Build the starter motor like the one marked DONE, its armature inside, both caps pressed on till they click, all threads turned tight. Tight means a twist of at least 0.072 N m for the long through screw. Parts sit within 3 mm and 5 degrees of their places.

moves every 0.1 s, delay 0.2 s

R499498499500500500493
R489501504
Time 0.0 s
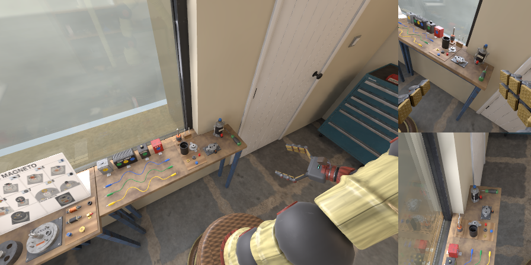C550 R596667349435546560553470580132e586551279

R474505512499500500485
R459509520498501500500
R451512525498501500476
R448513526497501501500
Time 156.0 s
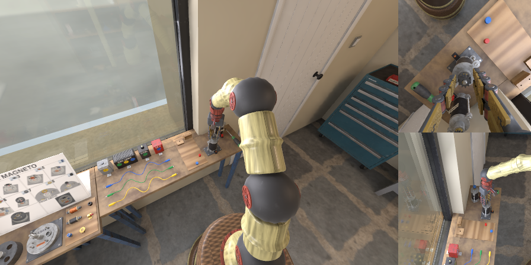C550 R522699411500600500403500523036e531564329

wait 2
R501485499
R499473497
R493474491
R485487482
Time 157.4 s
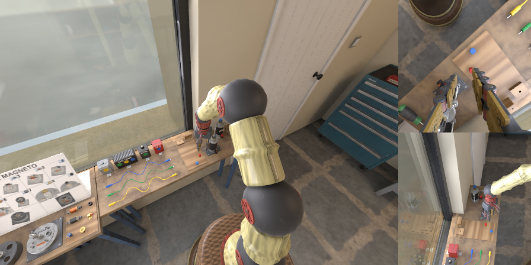C550 R501709390500600500402500520033e521562322

R487534484
R493527490
R498514495500499501500
hold
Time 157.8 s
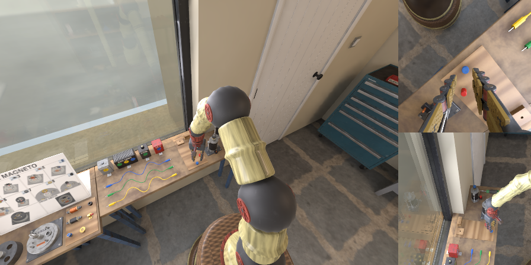C550 R495724383500600500402500519033e516569325

R501498499500500500500
R501498499
hold
hold
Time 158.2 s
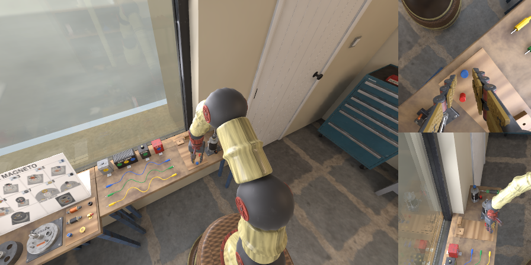C550 R494725383500600500402500518033e515569326

hold
R502498500
hold
Re499499506
hold
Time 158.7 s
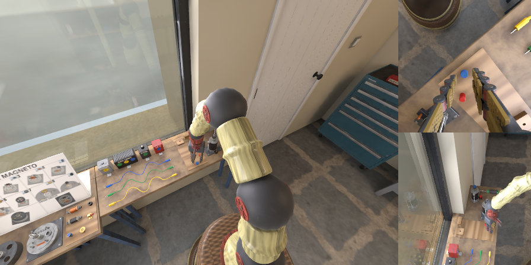C550 R494725383500600500402500518033e515569326

hold
hold
R502508498
R502518498500500500497
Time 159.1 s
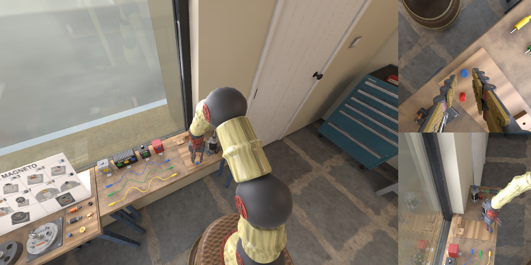C550 R494725383500600500402500518033e515569326

R501520498
R500514500
R501506499
R501501499
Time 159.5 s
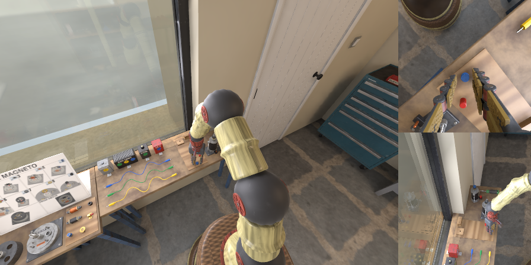C550 R495732382500600500402500518033e513574330

hold
R501499499500500500478
hold
hold
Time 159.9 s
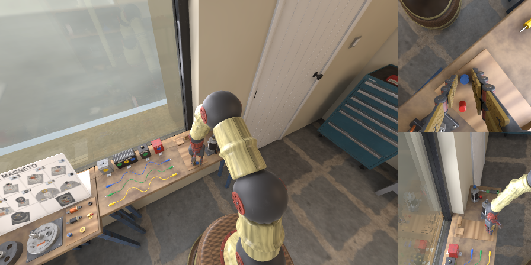C550 R494733383500600500402500518029e513575330

hold
hold
hold
hold
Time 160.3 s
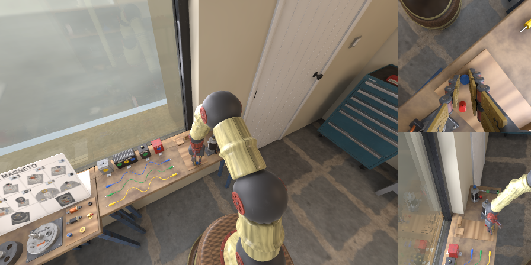C550 R494733382500600500402500518017e513575330

hold
R504482502
R507466505
R512455512500501501500
R517455515
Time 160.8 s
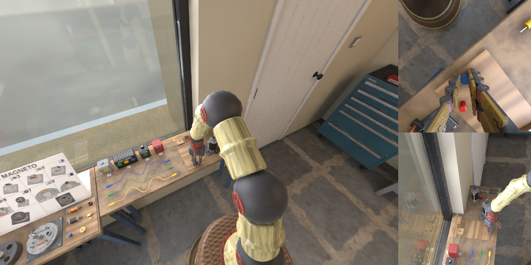C550 R495729383500600500402500518017e516570327

R520457520500502500500
R522459524
R524461525500501499500
R524461526500502499500
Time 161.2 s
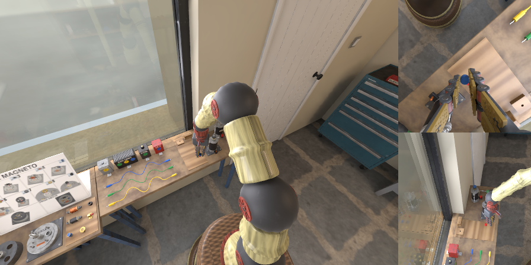C550 R502711390499600500402499520017e522562323

R526464526
R527467527500501500500
R527473527500501500500
R525480525
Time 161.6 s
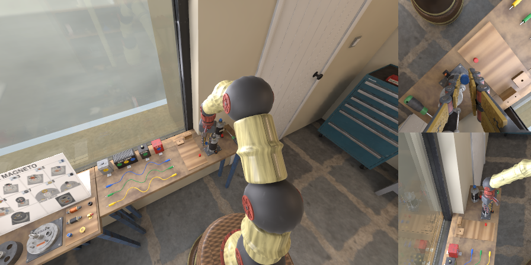C550 R512696402500600500402500522017e528558322

R519494519500501500500
R512505511
R506506504
hold
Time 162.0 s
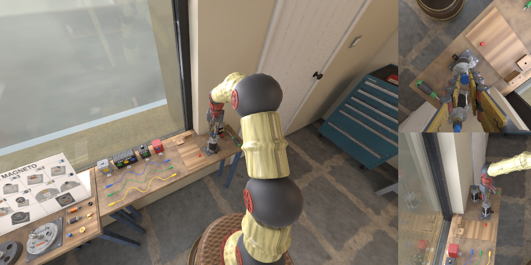C550 R521690411499600499403499523017e532561326

R500498498
hold
hold
hold
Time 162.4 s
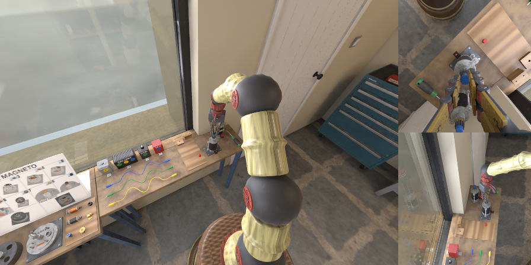C550 R522692412500600500403500523017e532561326

R500499499
R499499499
hold
hold
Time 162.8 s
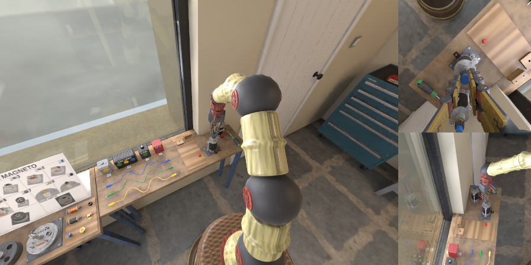C550 R522692412500600500403500523017e532561326

hold
R501502498
R502505498
R502507498
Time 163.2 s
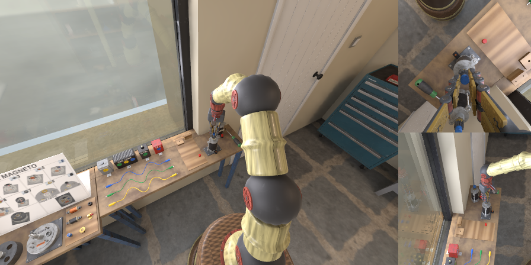C550 R522692412500600500403500523017e532561327

R501506499500500500511
R500504499
hold
hold
